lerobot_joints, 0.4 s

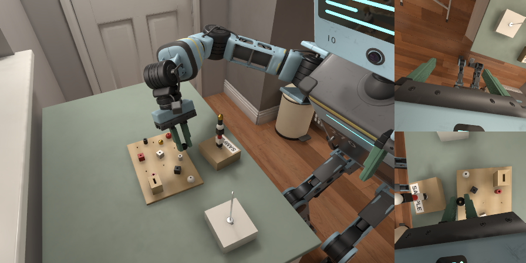R joints 146 51 -100 88 -57 82 -58, 570 -243 84, -4 42 -91, 100 8 -1, 19. L joints 166 42 -82 100 127 -115 69, 420 206 278, 0 0 -100, 0 -100 0, 110. Torso joints 233. Base. Camera 778 251 617, -34 -66 -67, -88 48 -3
{"right_j1.pos": 146.4, "right_j2.pos": 50.6, "right_j3.pos": -100.3, "right_j4.pos": 88.3, "right_j5.pos": -57.1, "right_j6.pos": 81.8, "right_j7.pos": -58.3, "right_grip.pos": 18, "left_j1.pos": 165.7, "left_j2.pos": 41.7, "left_j3.pos": -82.2, "left_j4.pos": 100.3, "left_j5.pos": 127.3, "left_j6.pos": -115.1, "left_j7.pos": 69.3, "left_grip.pos": 100, "t1.pos": 233.0, "forward.pos": 0.0, "left.pos": 0.0, "turn_left.pos": 0.0}

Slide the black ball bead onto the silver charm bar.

{"right_j1.pos": 150.1, "right_j2.pos": 40.0, "right_j3.pos": -98.7, "right_j4.pos": 87.8, "right_j5.pos": -55.3, "right_j6.pos": 79.2, "right_j7.pos": -45.1, "right_grip.pos": 0, "left_j1.pos": 165.8, "left_j2.pos": 41.7, "left_j3.pos": -82.2, "left_j4.pos": 100.2, "left_j5.pos": 127.4, "left_j6.pos": -115.1, "left_j7.pos": 69.3, "left_grip.pos": 100, "t1.pos": 232.6, "forward.pos": -0.1, "left.pos": -0.1, "turn_left.pos": 0.0}
